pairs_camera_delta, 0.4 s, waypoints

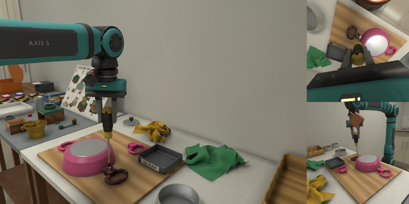R -139 51 635, -3 96 29, -100 -4 2, 31. Camera 440, 2 -96 -29

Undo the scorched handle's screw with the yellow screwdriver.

position x=+1 y=+0 z=-1 rotation rx=-1.1 ry=+54.0 rz=+15.8 grip=-9
